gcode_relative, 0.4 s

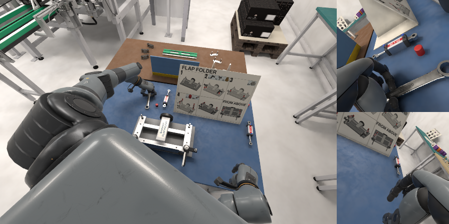R 321 -143 128, 0 -1 -100, 100 -8 0, 12, tips 17 27 124, 25 66 125, 6 44 74, -13 40 67. L 517 502 -2, 0 0 -100, -70 72 0, 5, tips 18 -29 107, 25 -58 108, 6 -44 69, -13 -40 61. Base. Head 36 58. Camera 105 40 745, 43 31 -85, 59 -81 0

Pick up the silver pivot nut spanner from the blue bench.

T2 G91 G1 X-0.2 Y-0.2 Z6.0 A0.0 B0.0 C0.0 S3.2
T2 M100 (middle) 0.0 -0.5 -1.0
T2 M100 (ring) -0.1 -1.0 -2.3
